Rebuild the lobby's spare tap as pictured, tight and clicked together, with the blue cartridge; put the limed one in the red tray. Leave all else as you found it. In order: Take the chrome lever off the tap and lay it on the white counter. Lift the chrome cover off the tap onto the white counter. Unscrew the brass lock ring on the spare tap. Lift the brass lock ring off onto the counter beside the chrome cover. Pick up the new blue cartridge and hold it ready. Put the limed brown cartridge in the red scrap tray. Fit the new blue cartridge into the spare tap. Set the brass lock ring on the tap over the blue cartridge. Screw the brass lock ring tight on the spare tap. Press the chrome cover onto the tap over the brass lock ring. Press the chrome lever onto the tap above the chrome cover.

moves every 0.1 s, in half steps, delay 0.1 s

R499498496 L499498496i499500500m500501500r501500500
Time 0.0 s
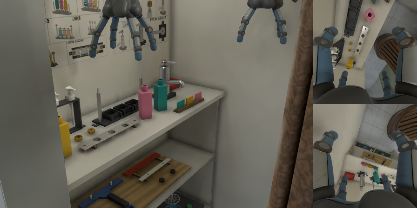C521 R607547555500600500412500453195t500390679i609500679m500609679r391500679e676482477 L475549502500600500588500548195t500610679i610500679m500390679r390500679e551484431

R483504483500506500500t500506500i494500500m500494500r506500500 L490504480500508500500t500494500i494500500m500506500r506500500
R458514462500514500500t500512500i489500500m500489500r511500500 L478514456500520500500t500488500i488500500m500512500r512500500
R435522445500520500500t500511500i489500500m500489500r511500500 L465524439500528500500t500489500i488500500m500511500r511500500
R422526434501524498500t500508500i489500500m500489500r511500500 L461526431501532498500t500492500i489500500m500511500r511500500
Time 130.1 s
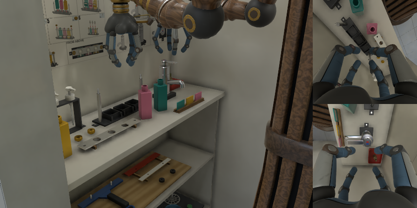C521 R521569602500600500485500599084t500448679i552500679m500552679r448500679e597522533 L470566534500600500588500452046t500532679i533500679m500467679r467499679e534519455

R556512548
R543512536
R523506519
R507500504
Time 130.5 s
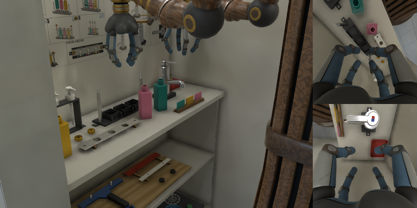C521 R533572612500600499486501599084t500448679i552500679m500552679r448500679e600522535 L470566534500600500588500452046t500532679i533500679m500467679r467499679e534519455

hold
hold
hold
hold
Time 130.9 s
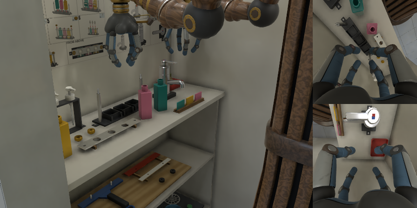C521 R533572612500600500486500599084t500448679i552500679m500552679r448500679e600522535 L470566534500600500588500452046t500532679i533500679m500467679r467499679e534519455

hold
hold
hold
hold
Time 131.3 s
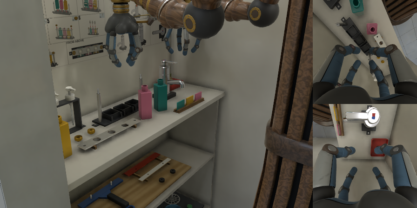C521 R533572612500600500486500599084t500448679i552500679m500552679r448500679e600522535 L470566534500600500588500452046t500532679i533500679m500467679r467499679e534519455

hold
hold
hold
hold
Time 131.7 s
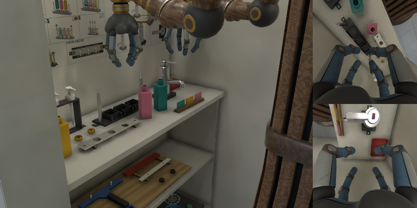C521 R533572612500600500486500599084t500448679i552500679m500552679r448500679e600522535 L470566534500600500588500452046t500532679i533500679m500467679r467499679e534519455

done
